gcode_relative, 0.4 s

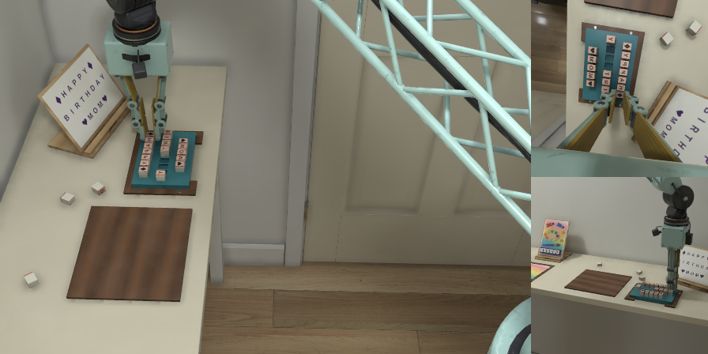R 662 -731 44, 0 0 -100, 100 0 0, 17. Base. Camera 406 424 1035, 1 -71 -70, -100 -2 1

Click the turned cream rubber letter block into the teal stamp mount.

G91 G1 X-0.1 Y-0.4 Z-12.6 A0.0 B0.0 C0.0 S9.0
